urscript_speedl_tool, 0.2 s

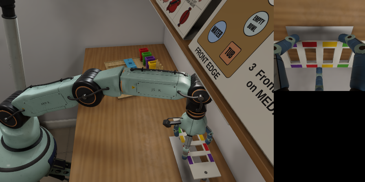R 188 625 492, 1 100 1, 40 -1 92, 108, tips 0 -59 147, 50 27 148, -61 34 146. Base. Camera 756, 0 62 79, 100 0 0

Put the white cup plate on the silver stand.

speedl(in_tool([0.001, -0.003, 0.022, -0.02, 0.01, -0.01]), a=5)
rq_move(88)
set_thumb([0.000, 0.000, 0.000])
set_index([0.000, 0.000, 0.000])
set_middle([0.000, 0.000, 0.000])
set_base([0.000, 0.000, 0.00])
